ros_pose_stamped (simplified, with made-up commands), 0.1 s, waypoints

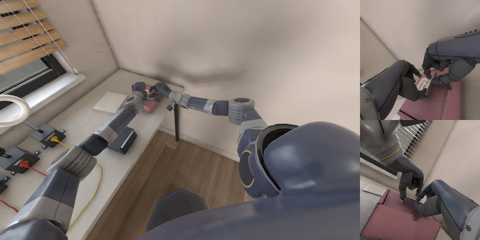R 720 -101 90, 61 55 -57, 52 26 81, 0, tips 18 39 123, 18 58 125, 7 45 63, -10 43 56, -22 42 51. L 741 -63 92, 56 -16 -81, -79 22 -58, 22, tips 17 -22 124, 15 -73 125, 6 -44 74, -10 -40 66, -22 -39 60. Base. Camera 101 -29 606, 55 -23 -80, -39 -92 0
right_pose: {position: {x: 0.7198, y: -0.1014, z: 0.0895}, orientation: {x: 0.422, y: 0.778, z: 0.439, w: 0.156}}
right_gripper: {position: 0.0000}
right_thumb: {thumb_x: 0.0184, thumb_y: 0.0393, thumb_z: 0.1233}
right_index: {index_x: 0.0183, index_y: 0.0575, index_z: 0.1246}
right_middle: {middle_x: 0.0066, middle_y: 0.0451, middle_z: 0.0626}
right_ring: {ring_x: -0.0099, ring_y: 0.0428, ring_z: 0.0560}
right_little: {little_x: -0.0220, little_y: 0.0421, little_z: 0.0510}
left_pose: {position: {x: 0.7407, y: -0.0628, z: 0.0916}, orientation: {x: -0.576, y: 0.758, z: -0.245, w: 0.181}}
left_gripper: {position: 0.0218}
left_thumb: {thumb_x: 0.0174, thumb_y: -0.0216, thumb_z: 0.1240}
left_index: {index_x: 0.0154, index_y: -0.0732, index_z: 0.1255}
left_middle: {middle_x: 0.0061, middle_y: -0.0436, middle_z: 0.0743}
left_ring: {ring_x: -0.0099, ring_y: -0.0402, ring_z: 0.0664}
left_little: {little_x: -0.0216, little_y: -0.0392, little_z: 0.0598}
base: {forward: 0.0000, left: 0.0000, turn_left: 0.000}

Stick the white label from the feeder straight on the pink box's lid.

right_pose: {position: {x: 0.7193, y: -0.1049, z: 0.0906}, orientation: {x: 0.419, y: 0.779, z: 0.440, w: 0.156}}
right_thumb: {thumb_x: 0.0196, thumb_y: 0.0443, thumb_z: 0.1213}
right_index: {index_x: 0.0184, index_y: 0.0561, index_z: 0.1247}
right_ring: {ring_x: -0.0100, ring_y: 0.0429, ring_z: 0.0559}
right_little: {little_x: -0.0213, little_y: 0.0412, little_z: 0.0510}
left_pose: {position: {x: 0.7398, y: -0.0614, z: 0.0767}, orientation: {x: -0.583, y: 0.754, z: -0.239, w: 0.184}}
left_gripper: {position: 0.0517}
left_thumb: {thumb_x: 0.0164, thumb_y: 0.0077, thumb_z: 0.1229}
left_index: {index_x: 0.0153, index_y: -0.0730, index_z: 0.1255}
left_middle: {middle_x: 0.0055, middle_y: -0.0438, middle_z: 0.0742}
left_ring: {ring_x: -0.0095, ring_y: -0.0401, ring_z: 0.0654}
left_little: {little_x: -0.0214, little_y: -0.0392, little_z: 0.0599}
base: {forward: 0.0005, left: -0.0004, turn_left: 0.000}
